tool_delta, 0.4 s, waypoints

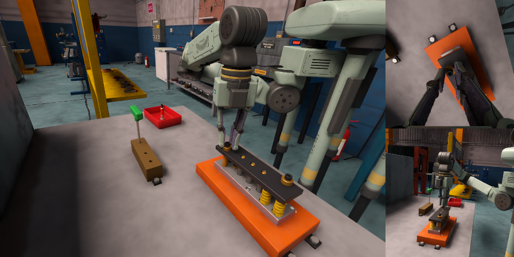R 95 231 405, 1 100 -1, 100 -1 3, 18. Base. Camera 364, 1 45 89, 100 -3 0

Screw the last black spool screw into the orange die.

R501500500501500582482 B500500500
